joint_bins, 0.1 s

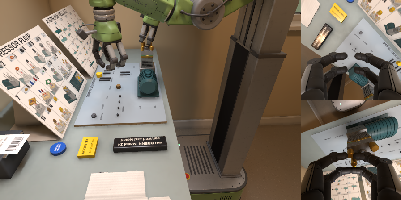R joints -35 -43 62 95 121 129 89, 366 -62 997, 26 -8 -96, 26 97 -1, 10, tips 20 -13 130, 18 13 131, -18 5 129, -18 -5 129. L joints 6 -12 62 64 119 149 -116, 490 239 1012, 0 0 -100, 65 -76 0, 15, tips 19 15 131, 18 -16 131, -18 -15 130, -18 15 130. Torso joints 835. Base. Camera 389 846 1278, -4 -83 -55, -100 5 0

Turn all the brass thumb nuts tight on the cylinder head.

126 131 127 126 119 136 145 0 128 128 128 128 128 128 128 128 128 128 128 128 128 128 128 128 128 128 128 30 128 128 128 128 128 128 128 128 128 128 128 128 128 128 128 128
